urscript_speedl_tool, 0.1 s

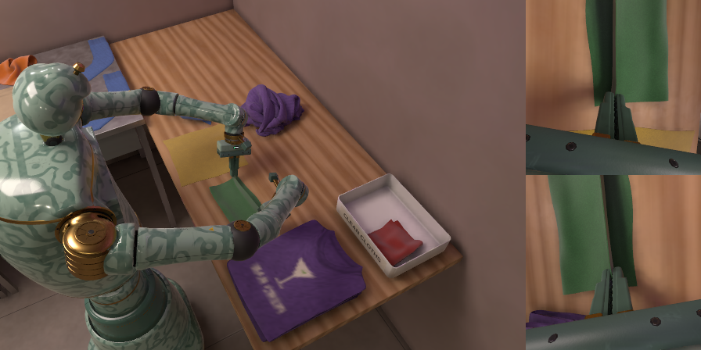R -25 1141 777, -37 91 19, 79 20 59, 2. L -141 1143 975, -6 91 -42, -93 -20 -30, 2. Base. Camera 1984, -3 77 64, 100 3 0

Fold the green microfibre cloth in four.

speedl(in_tool([0.000, 0.000, 0.000, 0.00, 0.00, 0.00]), a=5) # right
rq_move(255) # right
speedl(in_tool([0.000, 0.000, 0.000, 0.00, 0.00, 0.00]), a=5) # left
rq_move(255) # left
set_base([0.000, 0.000, 0.00])
